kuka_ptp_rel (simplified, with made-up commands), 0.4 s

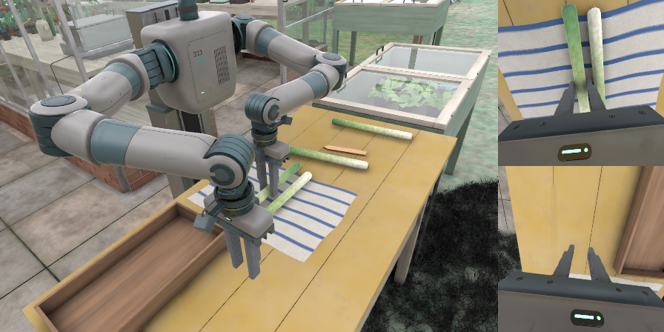R joints 100 57 -105 82 -84 84 -65, 653 -470 94, 0 1 -100, -100 1 0, 35. L joints 80 -7 -88 88 -100 93 4, 492 -185 32, 0 1 -100, 100 -1 0, 28. Torso joints 636. Base. Camera 979 -769 636, -57 60 -56, 76 64 -9

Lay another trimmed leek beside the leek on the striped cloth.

L: PTP_REL {A1 -0.52, A2 -0.08, A3 -0.44, A4 -0.39, A5 -0.40, A6 -0.38, A7 0.28}
L: GRIP(42.5)
